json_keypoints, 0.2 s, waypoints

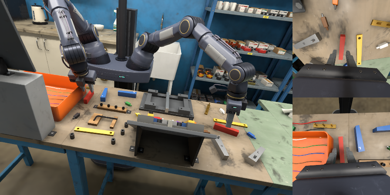R 446 -43 60, -40 -3 -91, -7 100 0, 31. L 527 623 58, 4 13 -99, -96 30 0, 31. Base. Camera 1128 301 487, -85 -6 -52, -13 99 10
{"right": {"points": [494.4, -40.1, 170.0, 447.9, -68.4, 60.2, 444.1, -18.0, 60.4]}, "left": {"points": [522.1, 607.2, 176.6, 502.9, 630.7, 57.8, 551.4, 615.6, 57.8]}, "base": [0.0, 0.0, 0.000]}

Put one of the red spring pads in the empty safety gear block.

{"right": {"points": [494.1, -40.4, 165.4, 447.4, -68.6, 55.6, 443.9, -18.2, 55.7]}, "left": {"points": [522.1, 607.2, 176.5, 502.8, 630.6, 57.6, 551.3, 615.6, 57.7]}, "base": [0.2, 0.1, 0.000]}
